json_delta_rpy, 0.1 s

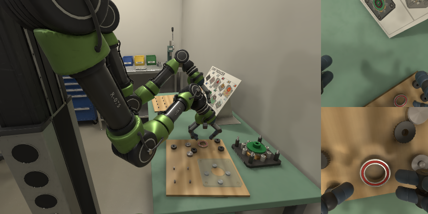R 481 92 46, 0 0 -100, -95 30 0, 48, tips 0 -33 130, 12 32 131, -12 32 131. L 516 281 171, 17 3 -98, 65 -75 10, 111, tips 0 65 146, 12 -64 147, -12 -64 147. Base. Camera 191 -540 515, 13 90 -41, 99 -16 -3

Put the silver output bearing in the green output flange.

{"right": {"position": {"x": -0.1, "y": 0.2, "z": -7.7}, "rotation": {"roll": -0.3, "pitch": -0.9, "yaw": 0.0}}, "left": {"grip": 0.89}}
